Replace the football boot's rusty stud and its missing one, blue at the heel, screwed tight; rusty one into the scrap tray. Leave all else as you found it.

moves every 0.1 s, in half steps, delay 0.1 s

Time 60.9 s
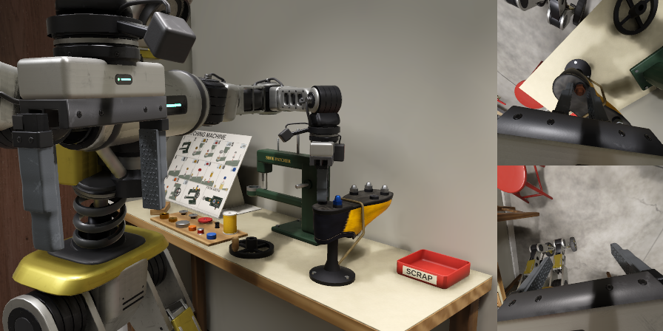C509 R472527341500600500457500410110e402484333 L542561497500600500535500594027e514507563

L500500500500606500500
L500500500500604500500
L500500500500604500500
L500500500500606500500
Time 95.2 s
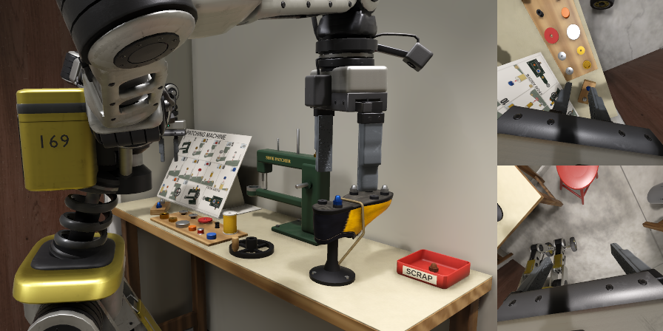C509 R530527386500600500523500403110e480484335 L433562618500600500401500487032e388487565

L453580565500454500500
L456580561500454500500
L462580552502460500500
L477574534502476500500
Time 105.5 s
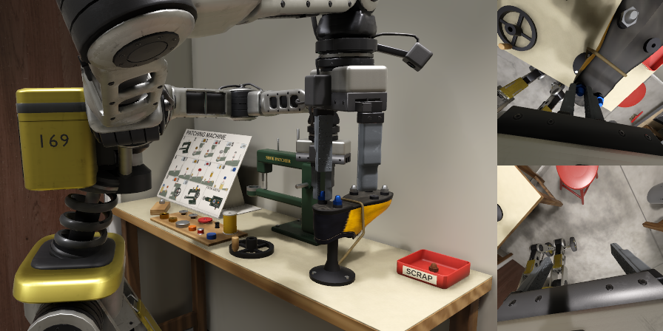C509 R530527386500600500523500403110e480484335 L542561496500600499575500434017e497510553

L500502502502606500500
L500502502500606500500
L500502502500606500500
L500502502500606500500
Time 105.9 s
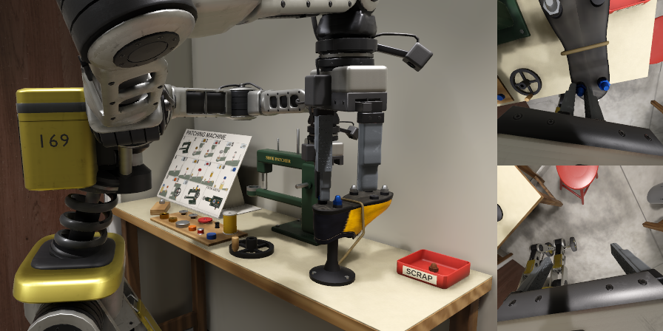C509 R530527386500600500523500403110e480484335 L542561497500600500503500400017e497510553

L500502500500608500500
L500502500500600500500
L500502500500562500500
hold
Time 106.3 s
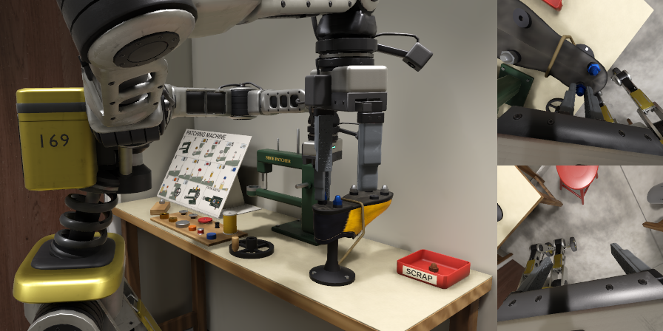C509 R530527386500600500523500403110e480484335 L542561497500600500435500424017e497509553

hold
L500502500500500500500
hold
L500502500500500500510
hold
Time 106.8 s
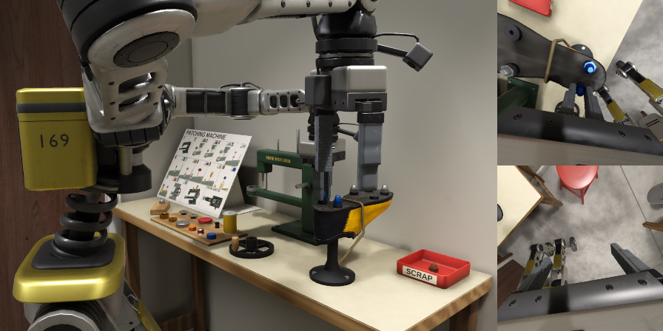C509 R530527386500600500523500403110e480484335 L542561497500600500431500427017e497509553

hold
hold
L500498500500492500500
L500498500500454500500
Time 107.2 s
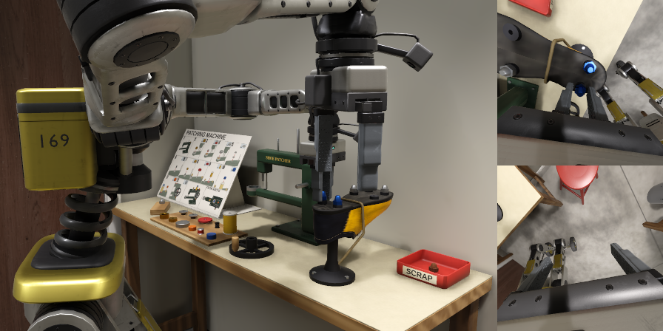C509 R530527386500600500523500403110e480484335 L542562497500600500431500427027e497510553

L500500500500414500500
L500500500500398500500
L500500500500396500500
L500500500500396500500e500498500
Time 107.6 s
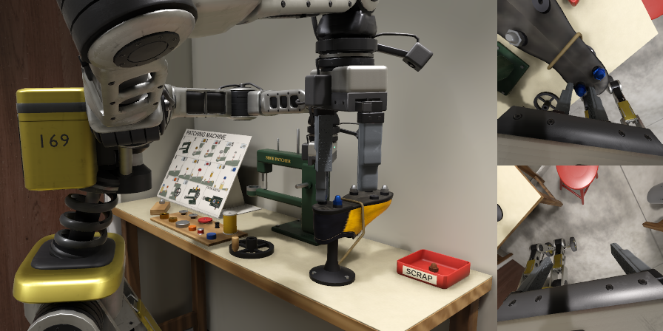C509 R530527386500600500523500403110e480484335 L542561497500600500488500401027e497510553

L500500500500394500500
L502500500500394500500
L500500500500394500500
L500498498500396500500
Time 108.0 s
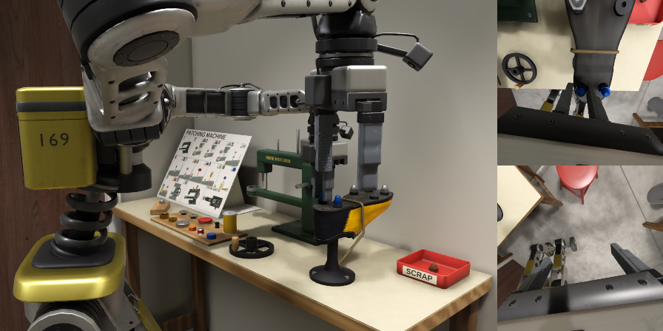C509 R530527386500600500523500403110e480483335 L542561497500600500556500417027e497510553

L500500500500396500500
L500500500500394500500
L500500500500394500500
L500500500500396500500e500494502
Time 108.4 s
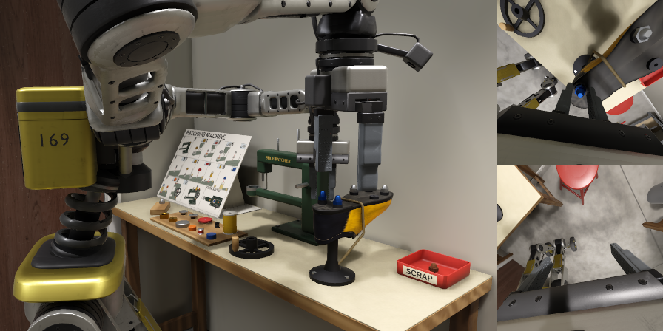C509 R530527386500600500523500403110e480484335 L542561497500600500598500482027e497511553

L500500500500396500500
L500498500500394500500
L500498500500394500500
L500500500500396500500
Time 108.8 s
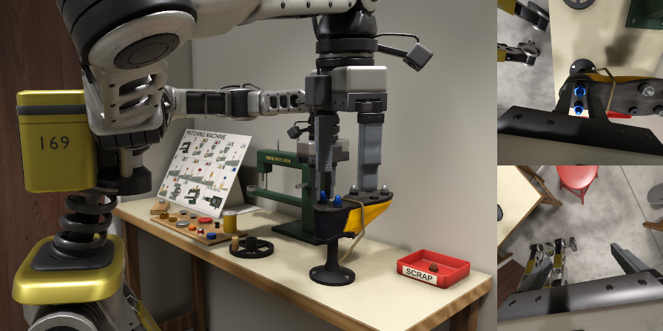C509 R530527386500600500523500403110e480484335 L542561497500600500574500567027e497510553

L500500500500396500500
L500500500500394500500
L500502500500394500500
L500502500500394500500
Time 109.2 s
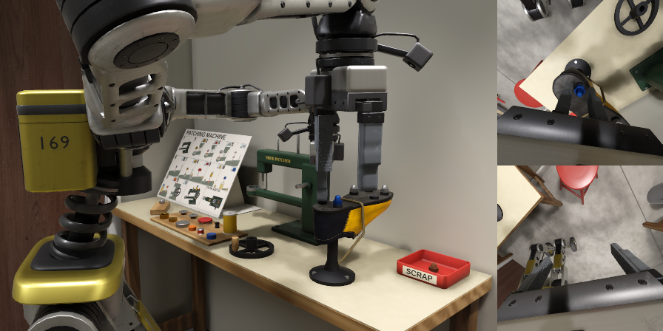C509 R530527386500600500523500403110e480484335 L542561497500600500514500599027e497511553

L500500500500396500500
L500498498500396500500
L500498498500394500500
L500500500500394500500
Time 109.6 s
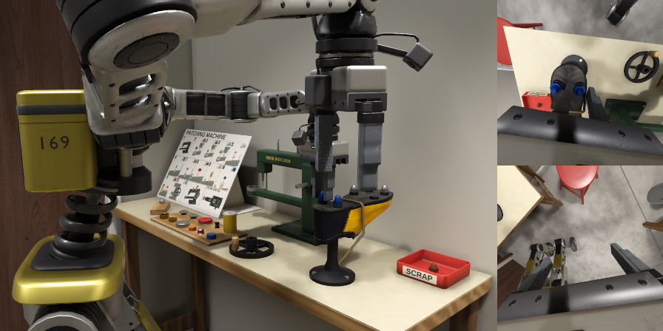C509 R530527386500600500523500403110e480484335 L542561497500600500431500572027e497512553

L500500500500402502500
L500500500500440502500
L500500500500480500500
hold
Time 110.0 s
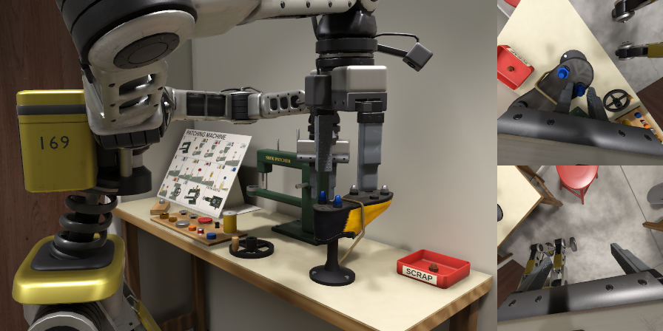C509 R530527386500600500523500403110e480484335 L542561497500600500403500523027e497513553

L500500502500500500473
hold
hold
hold
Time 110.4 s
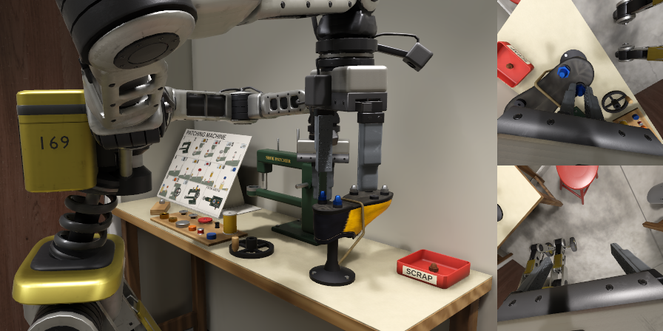C509 R530527386500600500523500403110e480484335 L542561497500600500403500523017e497513553

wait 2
L500502500500544500500
L500502500500590500500
L500502500500604500500
L500502500500604500500
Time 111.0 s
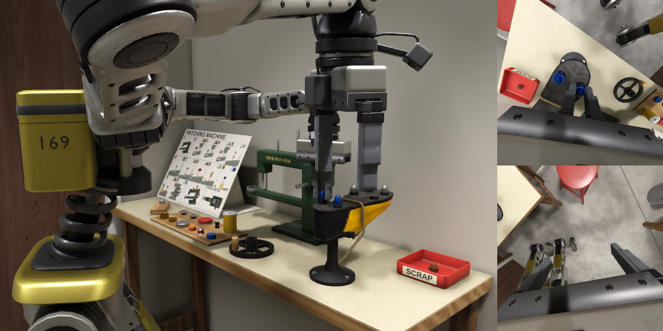C509 R530527386500600500523500403110e480484335 L542561497500600500428500569017e497512553

L500502500500606500500
L500502500500606500500
L500502500500606500500
L500502500500606500500
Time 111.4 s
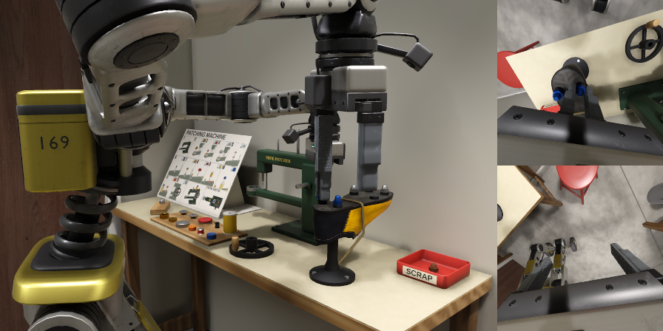C509 R530527386500600500523500403110e480484335 L542561497500600500490500599017e497512553

L500502500500604500500
L500502500500604500500
L500502500500606500500
L500502500500606500500
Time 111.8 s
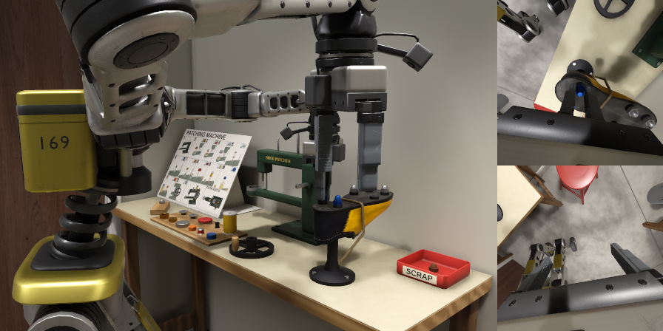C509 R530527386500600500523500403110e480484335 L542561497500600500572500569017e497511553

L500502500500606500500
L500502500500606500500
L500502500500604500500
L500502500500604500500
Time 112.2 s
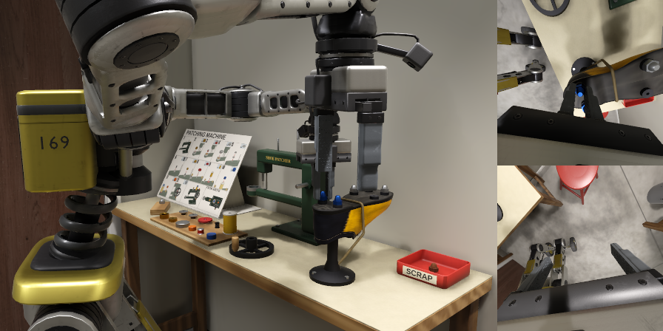C509 R530527386500600500523500403110e480484335 L542561497500600500600500506017e497511553

L500502500500606500500
L500502500500606500500
L500502500500606500500
L500502500500606500500e500494500
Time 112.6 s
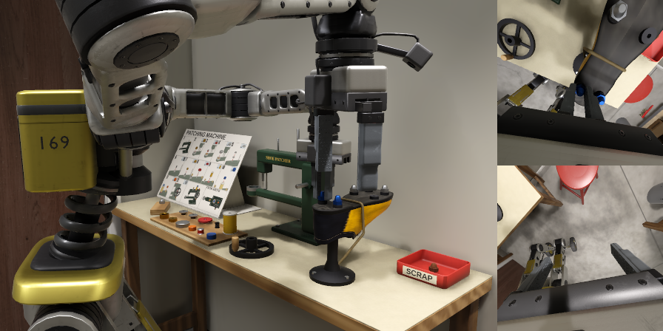C509 R530527386500600500523500403110e480484335 L542561497500600500566500425017e497510553

L500502500500604500500
L500502500500604500500
L500502500500606500500
L500502500500606500500
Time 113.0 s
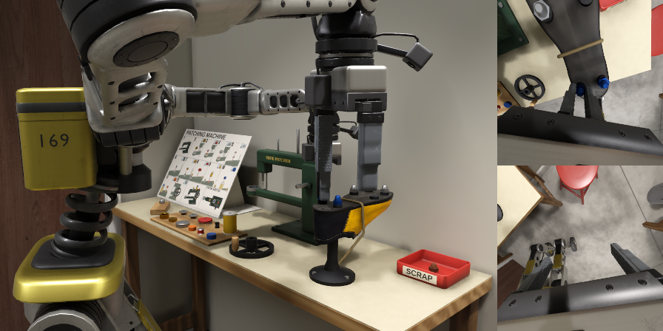C509 R530527386500600500523500403110e480484335 L542561497500600500502500400017e497509553

L500502500500606500500
L500502500500598500510
L500502500500560500500
L500500500500520500500
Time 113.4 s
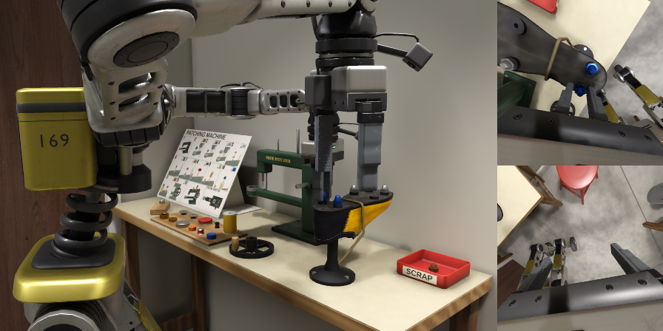C509 R530527386500600500523500403110e480484335 L542561497500600500433500426027e497509553

hold
L500498500500492500500
L500500500500456500500
L500500500500416500500
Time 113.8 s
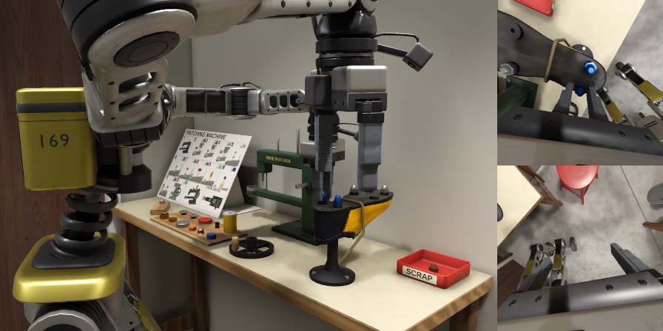C509 R530527386500600500523500403110e480484335 L542561497500600500443500418027e497509553

L500500500500398500500
L500500500500394500500
L500500500500394500500
L500500500500396500500
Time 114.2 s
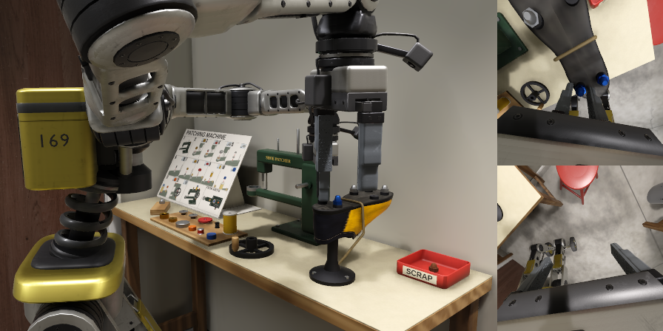C509 R530527386500600500523500403110e480484335 L542561497500600500509500400027e497510553

L500500500500396500500
L500500500500394500500e500498500
L500500500500394500500
L500500500500396500500
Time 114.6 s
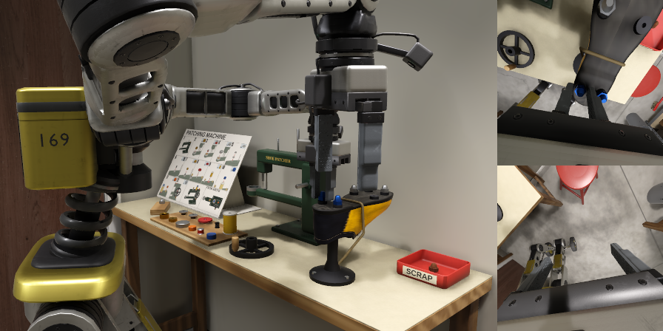C509 R530527386500600500523500403110e480483335 L542561497500600500584500445027e497510553

L500500500500396500500
L500500500500394500500
L500500500500394500500
L500500500500394500500
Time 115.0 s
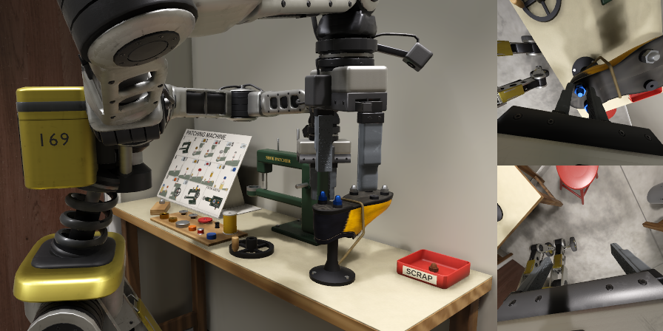C509 R530527386500600500523500403110e480483335 L542561497500600500597500522027e497511553

L500500500500394500500e500494502
L500500500500396500500
L500498500500396500500
L500500500500394500500
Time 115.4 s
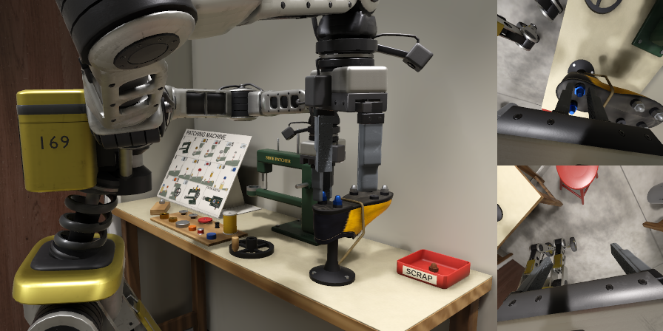C509 R530527386500600500523500403110e480484335 L542561497500600500552500586027e497510553

L500502500500394500500
L500500500500396500500
L500500500500396500500
L500500500500394500500
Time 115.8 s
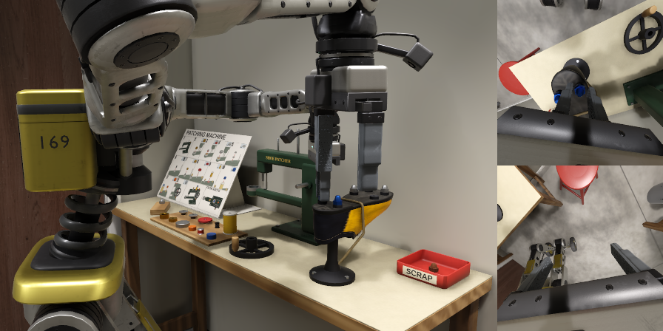C509 R530527386500600500523500403110e480484335 L542561497500600500474500597027e497511553

L500500500500394500500
L500500500500396500500
L500500500500396500500
L500500500500402500500
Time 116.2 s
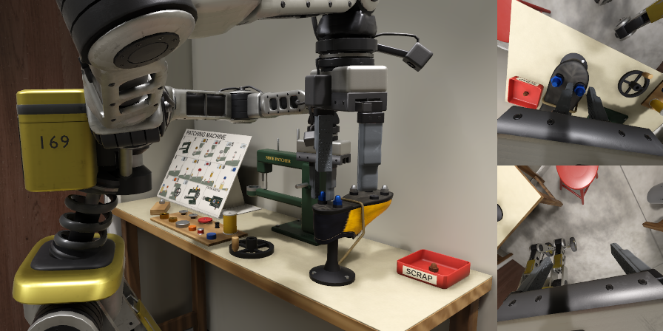C509 R530527386500600500523500403110e480484335 L542561497500600500412501548027e497512553

L500500500500438500500
hold
hold
L500500500500500502473
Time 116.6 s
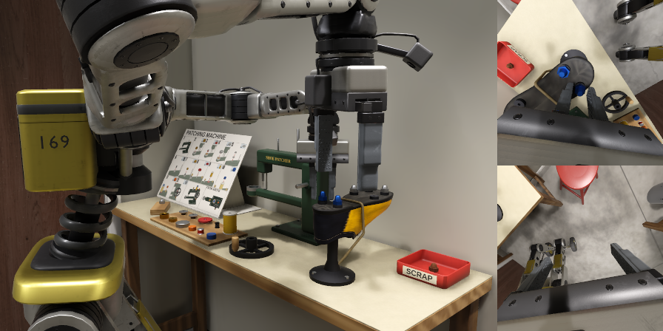C509 R530527386500600500523500403110e480484335 L542561497501600500403501523027e497512553

hold
hold
hold
hold
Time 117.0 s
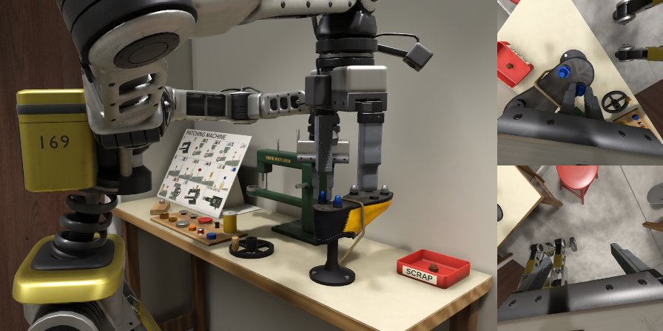C509 R530527386500600500523500403110e480484335 L542561497500600499403500522017e497512553

hold
L500500500500546500500
L500500500500590500500
L500500500500604500500
L500500500500604498500
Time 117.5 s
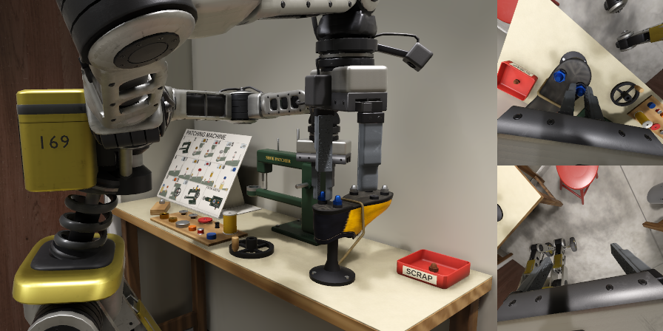C509 R530527386500600500523500403110e480484335 L542561497500600500421500562017e497512553

L500500500500604498500
L500500500500606500500
L498500500500606500500
L498500500500604500500
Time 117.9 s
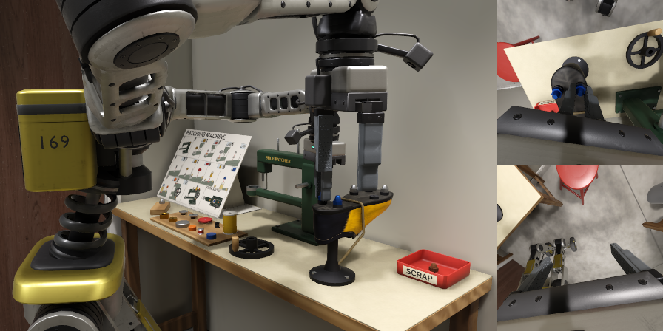C509 R530527386500600500523500403110e480484335 L542561497500600500480500598017e497512553

L498500500500606500500
L500500500500606500500
L500500500500606500500
L500500502500604500500
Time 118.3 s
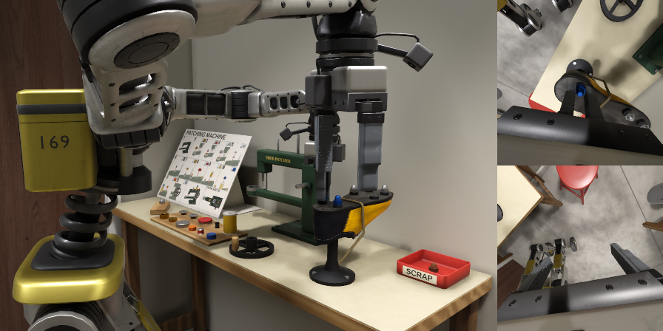C509 R530527386500600500523500403110e480484335 L542561497500600500565500576017e497511553

L500500502500604500500
L500500502500606500500
L500500502500606500500
L500500502500604500500
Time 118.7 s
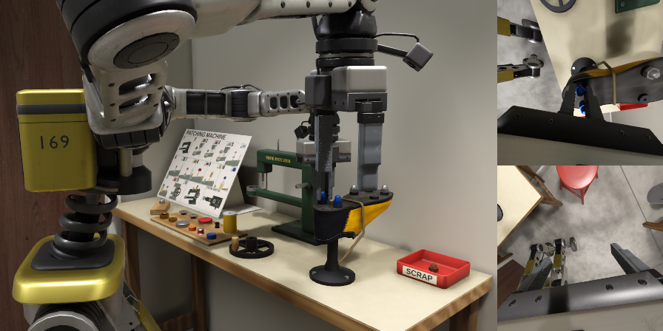C509 R530527386500600500523500403110e480484335 L542561496500600500600500506017e497511553

L500500502500604500500
L500500502500606500500
L500500502500606500500
L500500502500606500500
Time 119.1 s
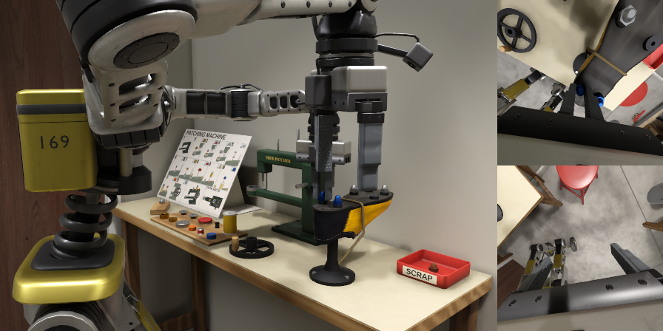C509 R530527386500600500523500403110e480484335 L542561497500600500574500432017e497510553

L500500500500604500500
L500500500500604500500
L500500500500606498500e500492500
L500500500500606498500
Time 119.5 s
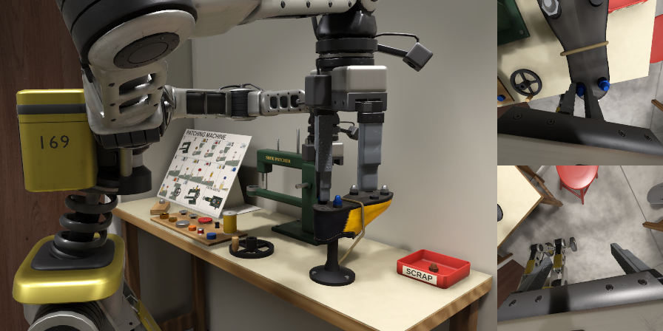C509 R530527386500600500523500403110e480484335 L542561497500600500502500400017e497510553

L500500500500606500500
L500500500500598500510
L500500500500560500500
L500500500500514500500
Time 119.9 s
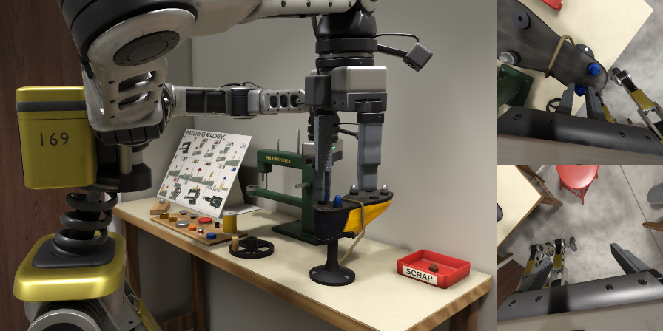C509 R530527386500600500523500403110e480483335 L542561497500600500439500421027e497509553

L500500500500458500500
L500500500500414500500
L500500500500398500500
L500500500500396500500
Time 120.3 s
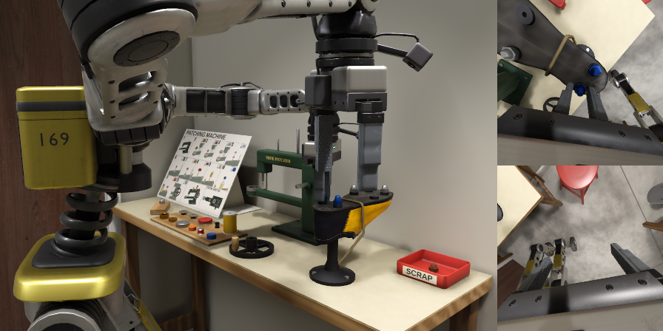C509 R530527386500600500523500403110e480483335 L542561497500600500460500409027e497509553

L500500500500394500500
L500500500500394500500
L500500500500396500500
L500500500500396500500
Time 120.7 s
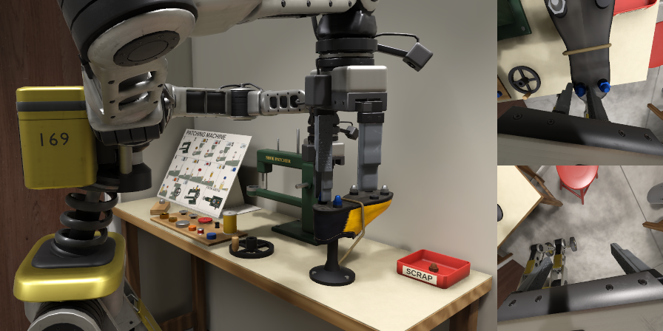C509 R530527386500600500523500403110e480483335 L542561497500600500538500407027e497510553

L500500500500394500500e500494502
L500500500500394500500
L500498500500394500500
L500498500500396500500
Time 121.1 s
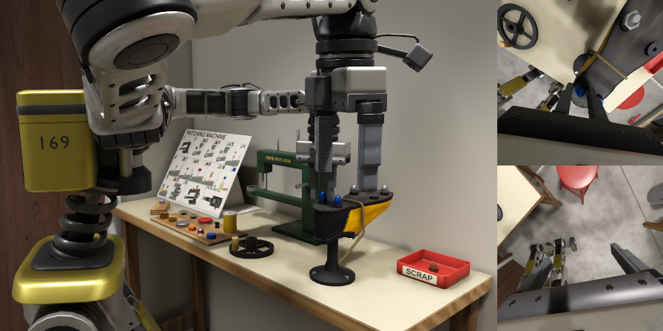C509 R530527386500600500523500403110e480484335 L542561497500600500596500473027e497510553

L500502500500396500500
L500502500500394500500
L500500500500394500500
L500500500500396500500
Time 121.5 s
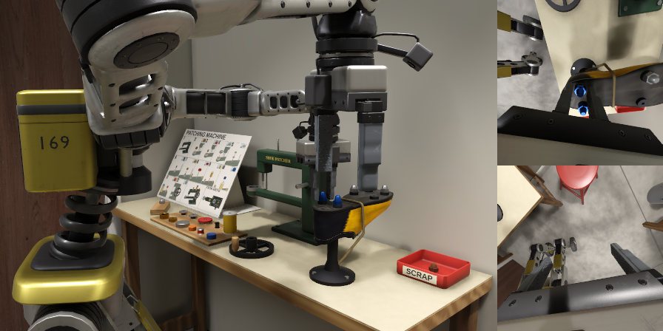C509 R530527386500600500523500403110e480484335 L542562497500600500586500550027e497510553

L500500500500396500500
L500500500500394500500
L500500500500394500500
L500500500500394500500
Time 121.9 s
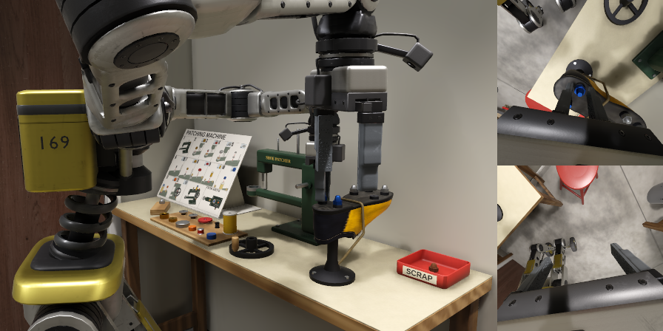C509 R530527386500600500523500403110e480484335 L542561497500600500533500594027e497511553

L500500500500396500500
L500500500500396500500
L500500500500394500500
L500500500500394500500
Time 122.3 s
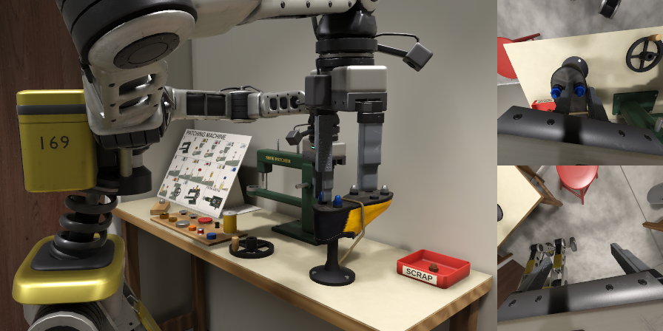C509 R530527386500600500523500403110e480484335 L542561497500600500455500589027e497512553

L500500500500396500500
L500500500500402500500
L500500500500440500500
L500500500500480500500
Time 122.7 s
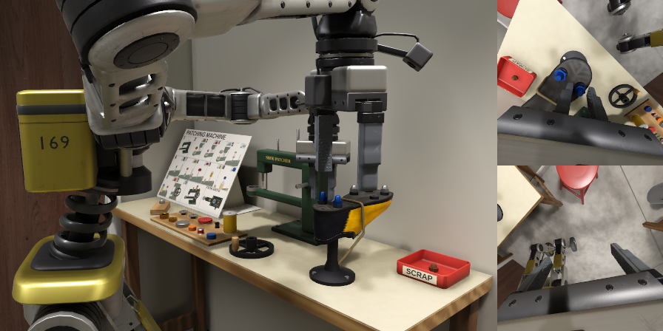C509 R530527386500600500523500403110e480484335 L542561497500600500403500526027e497513553

hold
L500500500500500502473
hold
hold
